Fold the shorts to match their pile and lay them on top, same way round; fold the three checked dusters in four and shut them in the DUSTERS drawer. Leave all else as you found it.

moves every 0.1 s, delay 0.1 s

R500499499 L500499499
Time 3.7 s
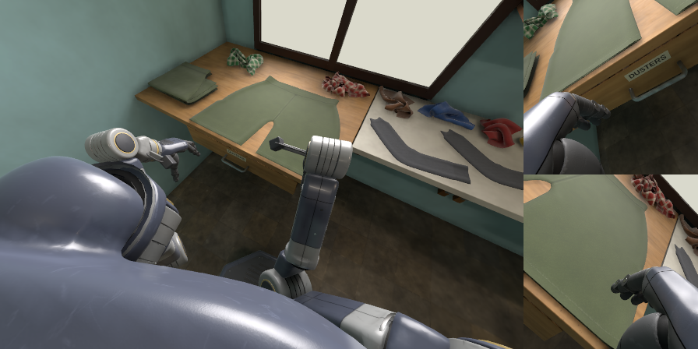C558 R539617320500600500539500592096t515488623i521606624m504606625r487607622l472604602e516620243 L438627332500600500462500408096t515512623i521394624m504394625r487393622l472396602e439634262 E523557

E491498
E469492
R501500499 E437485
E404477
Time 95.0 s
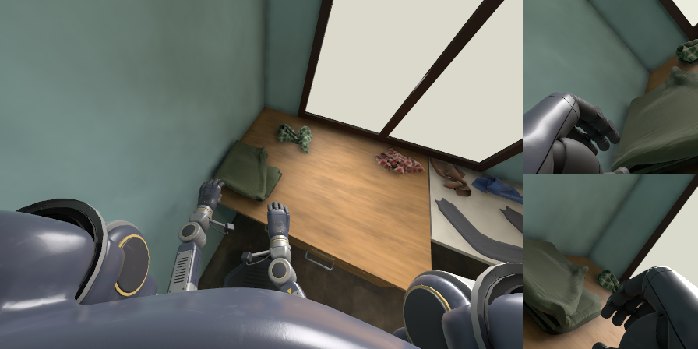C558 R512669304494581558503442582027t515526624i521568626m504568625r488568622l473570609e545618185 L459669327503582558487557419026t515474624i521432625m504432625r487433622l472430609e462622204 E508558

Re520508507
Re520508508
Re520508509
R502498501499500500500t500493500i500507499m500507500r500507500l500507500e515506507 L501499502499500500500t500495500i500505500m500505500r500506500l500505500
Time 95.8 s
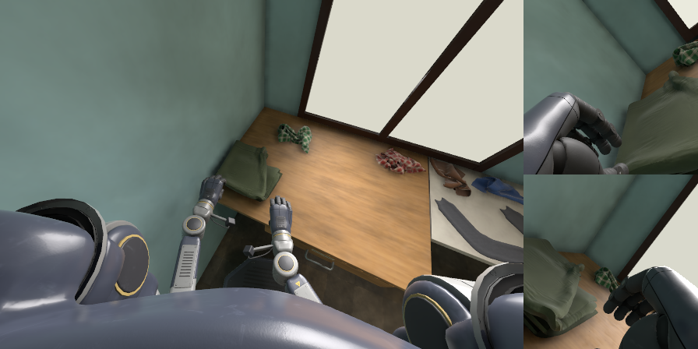C558 R515666307496583555504445584040t515519624i521575625m504575625r487575622l473577609e555623190 L462665332504584554485554417016t515469624i521438626m504437625r487438622l472436609e462624206 E508558

R518478521495503498500 L510479524493503499500t499500500i500501500m500499500e511514531
R520476523495504498500 L511477526492504499500t500493498i500505498m500502499
R520476524494504498500 L511476528492504500500t500502501i500499500m500501500
R519476523494503498500 L511476528492504500500t501495499i500503499m500502500
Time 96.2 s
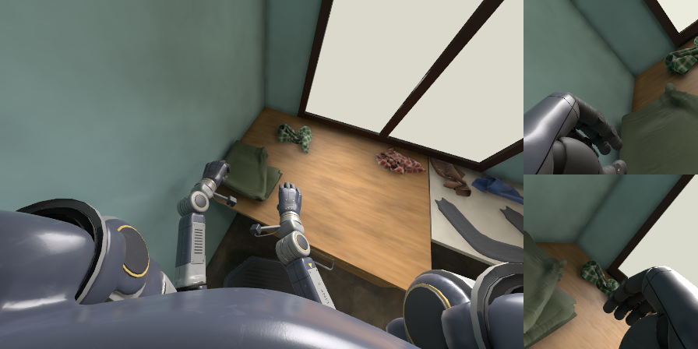C558 R523656317501588548508452587041t515519624i521575626m504575625r487576622l472578609e546624194 L467656342508589544480545413010t515465623i521442624m504438625r488439622l472437609e466630220 E508558

R520477523494503498500 L511478527492504500500t501491497i500504499m500503499
R522479523494502499500 L510480526492504501500t500502501i500498501m500501501
R524480523494502500500 L509481525492505502500
R525480522495502501500 L509482525491505503500m500499501
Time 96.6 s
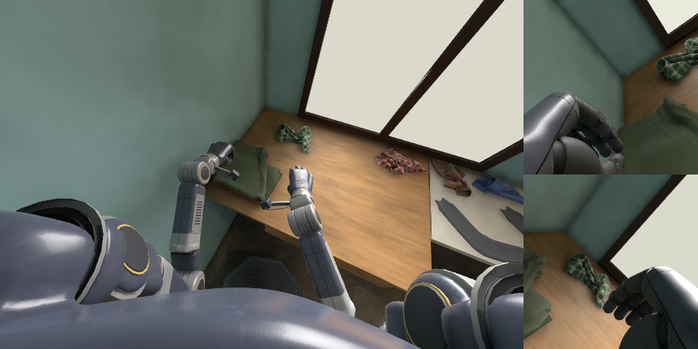C558 R533646327505592540511460591041t515519624i521575626m504575625r487576622l472578609e552633210 L471646354509594532474533409005t516461623i521442625m504440625r488439622l472437609e454636241 E508558

R525481522495501501500 L510483525491505503500
R526480522495501501500 L510483525492506503500
R526480523495502501500 L509483525492506503500
R525481523495502501500 L509483525492505502500
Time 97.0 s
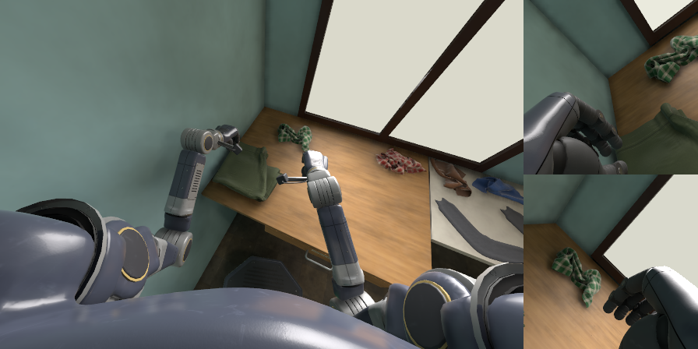C558 R544638337504595532513468594041t515519624i521575626m504575625r487576622l472578609e559637229 L475639365506598518465519408012t515467625i521439626m504439625r488439622l472437609e441633266 E508558

R522484519496502500500 L508485521494504502500
R516487513497501500500 L506488515496503502500
R509492506 L503492507497502501500
R503496501 L501496501
